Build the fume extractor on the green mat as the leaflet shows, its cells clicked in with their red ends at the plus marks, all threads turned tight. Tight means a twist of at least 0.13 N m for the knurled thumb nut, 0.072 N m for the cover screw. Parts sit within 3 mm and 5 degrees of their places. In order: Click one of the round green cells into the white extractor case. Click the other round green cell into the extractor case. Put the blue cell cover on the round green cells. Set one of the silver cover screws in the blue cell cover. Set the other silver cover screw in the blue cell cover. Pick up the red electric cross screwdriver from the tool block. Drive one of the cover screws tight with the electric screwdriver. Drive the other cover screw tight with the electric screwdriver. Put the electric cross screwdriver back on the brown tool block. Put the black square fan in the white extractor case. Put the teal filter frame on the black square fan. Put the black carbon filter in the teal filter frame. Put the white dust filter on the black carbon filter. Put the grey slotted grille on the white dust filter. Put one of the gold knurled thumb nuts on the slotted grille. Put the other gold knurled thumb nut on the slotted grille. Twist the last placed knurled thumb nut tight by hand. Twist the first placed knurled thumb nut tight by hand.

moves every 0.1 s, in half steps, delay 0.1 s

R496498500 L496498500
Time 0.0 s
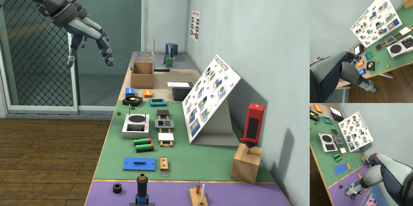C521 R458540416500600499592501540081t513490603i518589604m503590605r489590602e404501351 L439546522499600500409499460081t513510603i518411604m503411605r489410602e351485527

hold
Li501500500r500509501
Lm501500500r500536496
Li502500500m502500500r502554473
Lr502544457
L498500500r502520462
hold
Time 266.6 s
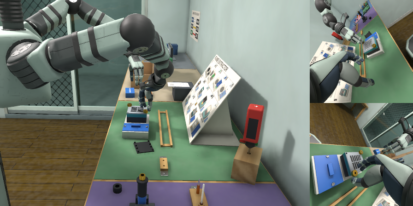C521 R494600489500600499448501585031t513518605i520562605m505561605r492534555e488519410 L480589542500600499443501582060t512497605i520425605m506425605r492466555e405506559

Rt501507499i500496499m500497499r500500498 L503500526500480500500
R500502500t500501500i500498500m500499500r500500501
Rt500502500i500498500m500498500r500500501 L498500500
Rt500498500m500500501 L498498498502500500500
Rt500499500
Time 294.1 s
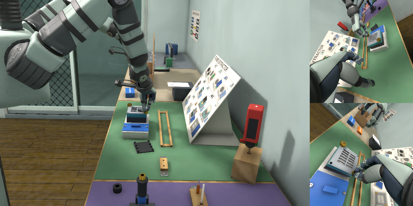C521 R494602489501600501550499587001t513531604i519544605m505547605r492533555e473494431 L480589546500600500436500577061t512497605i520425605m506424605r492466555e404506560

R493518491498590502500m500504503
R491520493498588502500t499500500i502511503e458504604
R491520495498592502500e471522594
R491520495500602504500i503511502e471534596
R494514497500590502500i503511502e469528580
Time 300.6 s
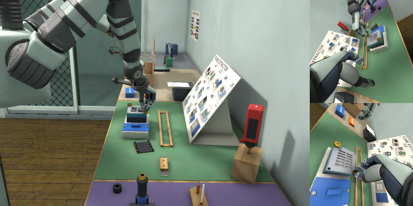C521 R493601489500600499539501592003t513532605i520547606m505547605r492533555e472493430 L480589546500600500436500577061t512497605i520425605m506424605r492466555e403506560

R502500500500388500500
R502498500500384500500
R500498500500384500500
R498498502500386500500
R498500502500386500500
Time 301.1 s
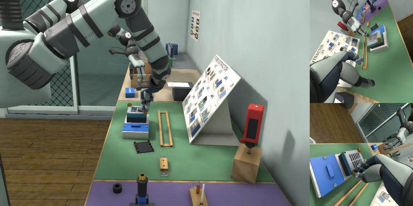C521 R494601489500600500442500581002t513532605i520547606m505547605r492533555e480503432 L480589546500600500436500577061t512497605i520425605m506424605r492466555e403506560

R498500502500386500500
R496500500498386500500
R496498500498386500500
R496500500498394500500
R496512500500432500500
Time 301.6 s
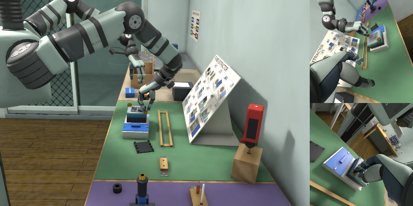C521 R495601490500600500400500492002t513532605i520547606m505547605r492533555e479515451 L480589546500600500436500577061t512497605i520425605m506424605r492466555e403505560

R496522498500482500500
R500520496500544500500
R501520494500590500500i500502500
R504518496500614500500
R503518494500620502500i501505501m500502501
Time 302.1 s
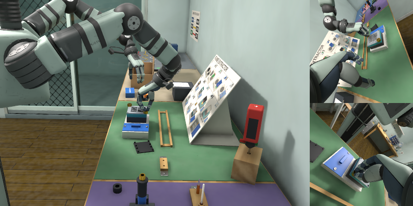C521 R494602490500600500405500531000t513532605i519544604m505546604r492533555e481512445 L480589546500600500436500577061t512497605i520425605m506424605r492466555e404506560

R503518494500620502500i501505502
R501516494498620502500t500499500e496462432
R499516492498620502500i501506503m500502502e491466441
R499518492498618502500i501507503m500503502e487470457
R499518492498618502500t501499500i501508503e484472480
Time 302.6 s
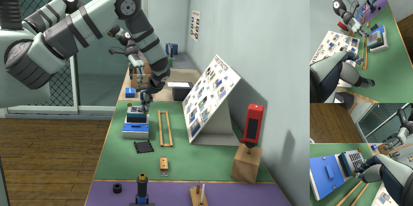C521 R494602490500600501479499598000t511531604i519543604m505546604r492533555e478500428 L480589546500600500436500577061t512497605i520425605m506424605r492466555e404506560

R497518492498618502500i501510503
R497518490498614500500
R497518490498608502500t502499500i502512504m500503503e480488549
R495518491498600502500e479498563
R495518491498592502500t502500500i503513503
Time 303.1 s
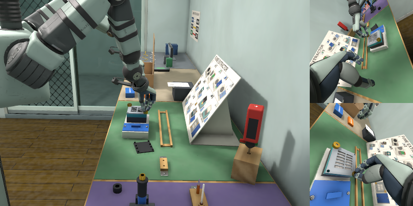C521 R493602490501600501569499572002t513531604i519544605m505548605r492533555e471493436 L480589546500600500436500577061t512497605i520425605m506424605r492466555e404506560

R495520491498590502500i503513503e462510601
R495520489498598502500t500501500i501501499m500501502e475528594
R493516489498602502500i499494498m500501503e478536587
R490506487500572502500i499493498e480522557
R490496487i499495499
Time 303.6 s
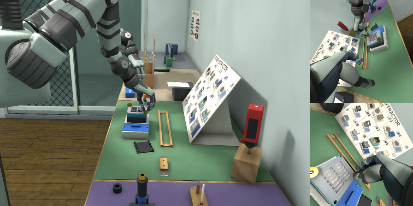C521 R494602490502600500600498503006t513532604i521550606m506551607r492533555e461496457 L480589546500600499436500577061t512497605i520425605m506424605r492466555e404506560

R493494489500508502500m499497501
Rm499495499
R498496496m500494498
Rm500494497
R500498500500494500500
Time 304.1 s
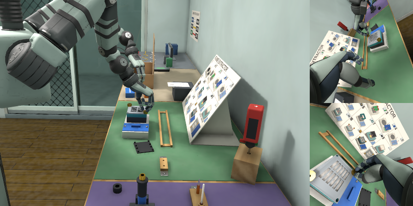C521 R493601489501600499600499499004t513532604i520547605m505550608r492533555e461495456 L480589546500600500436500577061t512497605i520425605m506424605r492466555e403505560

R500498500500460500500m500494496
R500496498500418502500m500494496e538484425
R500496500502400502500m500494496e532478412
R500496500504400500500m500495497e519480425
R500498498502400500500m500502500e516490444
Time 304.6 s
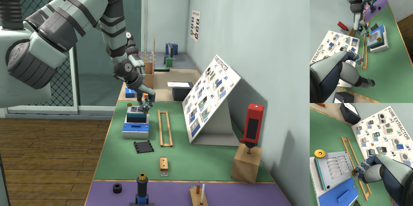C521 R493601489499600499580501560001t513532604i520547605m505544603r492533555e466491442 L480589546500600500436500577061t512497605i520425605m506424605r492466555e403506560

R502496500502398500500m500503501e523504453
R504496500502394500500m500503502
R504498498502390500500
R504498498502386500500
R502498500500384500500
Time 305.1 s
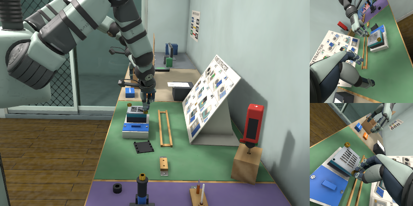C521 R494601489499600500496500600003t513532604i520547605m505547605r492533555e474496431 L480589546500600500436500577061t512497605i520425605m506424605r492466555e403506560

R500502500500398500500
R498512500500440500500
R496520498500480500500
R498524496
R499528494498510500500i500502501m500502501
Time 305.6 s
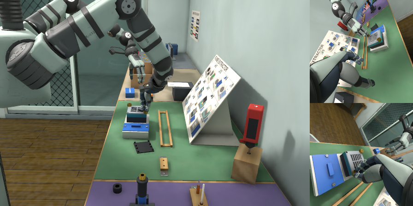C521 R494602490500600501450499586000t513531604i519544604m505544604r492533555e479502435 L480588546500600500436500577061t512497605i520425605m506424605r492466555e403505560

R499528492496538500500i501504502m500503501
R501528492496566502500i501505502m500504501
R501528490496578502500i501506503m501505502
R501528490498580502500i501508503
R501528490496580502500i501509504m501504503
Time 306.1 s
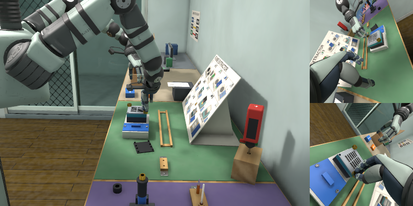C521 R493602490500600502498498600000t509531604i519541603m505546604r492533555e476498432 L480588546500600500436500577061t512497605i520425605m506424605r492466555e404506560

R499528490496582502500t505500501i502511504
R499528488496582502500t507500501i502513504
R499528488496580502500t508501501i503515504m500503503
R497528488496580502500i503516504
R497528488496570502500t508501500i503516503m499502503
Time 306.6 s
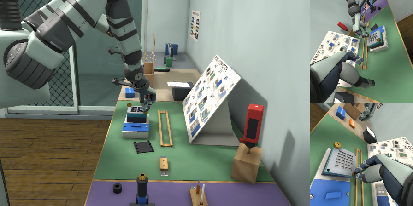C521 R493602490501600501564498577001t510532605i519542604m506548604r492533555e466491441 L480589546500600500436500577061t512497605i520425605m506424605r492466555e404506560

R499528490498542502500t508500500i503516504
R499528488i503516504
Rt509502500i500497500m499502504
R496528486i498491498
R496522486t509502500i498490498
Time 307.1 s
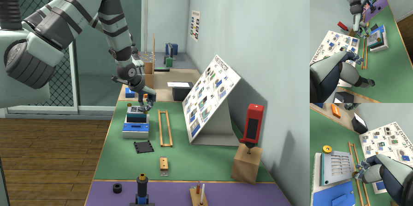C521 R494602490502600502576498565007t510530605i521552607m505547604r492533555e463490447 L480589546500600500436500577061t512497605i520425605m506424605r492466555e404506560

R496506486t510503499
R496494486496492502500m500504504
R498494486496460502500t503503499e523498459
R501496490500428502500t495500500m500502501e549512436
R503498494502410500500t493499500e558526431
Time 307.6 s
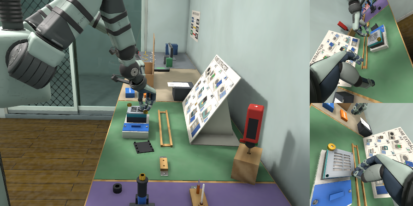C521 R493601489499600499556501583003t518533604i520547606m505550608r492533555e466490439 L480589546500600500436500577061t512497605i520425605m506424605r492466555e403506560

R502500496502404500500m500499499
R502498498500404500500m500498498
R500498500500404498500m500498497
R498498502500404498500m500498498
R498502500500412500500
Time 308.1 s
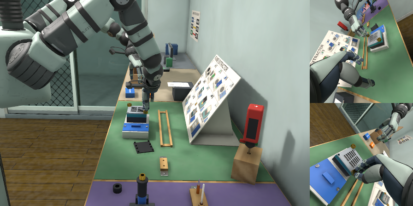C521 R494601489500600500472500596003t513532604i520547606m505547605r492533555e476498432 L480589546500600500436500577061t512497605i520425605m506424605r492466555e403505560

R498512498500446500500
R498522498
R498524498
R499528494498508500500
R501530492498536502500i501504501
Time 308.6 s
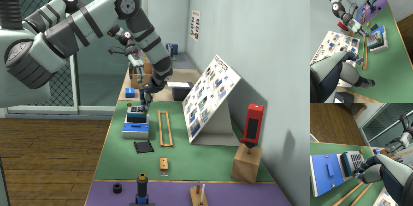C521 R494602490500600501451499587001t512531604i519543604m505545604r492533555e479502435 L479588546500600500436500577061t512497605i520425605m506424605r492466555e403505560

R503528492496564502500t500501500m501502501
R503528490496578502500i502507502
R501528490496580502500i502508503m500502502
R501528490496580502500t504501501i502509503m500502502
R501528490496580502500t506501501i502510504
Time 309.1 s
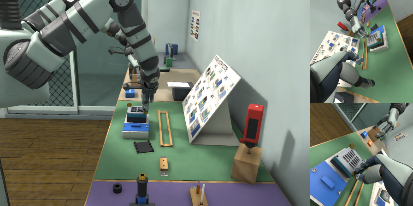C521 R493602490500600502511498599001t507531604i519542603m506547604r492533555e475496432 L480588546500600500436500577061t512497605i520425605m506424605r492466555e404506560

R499528488496582502500t508501501i502512504m500502503
R499528488496582502500t510501501i502513504
R497528488496580502500t510501500i502514504
R497528488496572502500t511501500i503515504m499501503
R497528488498546502500t510501500i503515504
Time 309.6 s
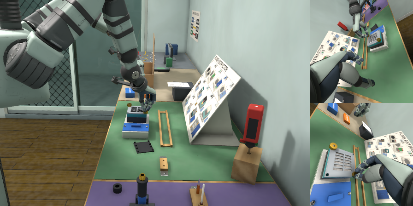C521 R494602490501600501571498570006t510530605i520550606m506548604r492533555e464491445 L480589546500600500436500577061t512497605i520425605m506424605r492466555e404506560

Rt510502500i501503501
Rt510502500i499493498m499500502
Ri498491498m499498500
R498520496m500496499
R496504498t506498501i499494498
